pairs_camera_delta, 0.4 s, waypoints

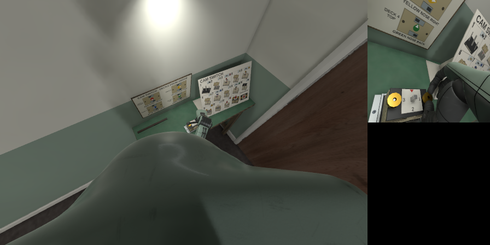R 116 -14 1007, 0 43 90, 9 -90 42, 7, tips 19 38 128, 25 74 132, 8 54 84, -13 50 75. Camera 965, 0 -45 -89

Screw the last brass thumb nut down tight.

position x=-1 y=+0 z=+1 grip=+6 thumb thumb_x=+1 thumb_y=-3 thumb_z=+0 index index_x=+0 index_y=+5 index_z=+0 middle middle_x=+0 middle_y=+0 middle_z=+0 ring ring_x=+0 ring_y=+0 ring_z=-1
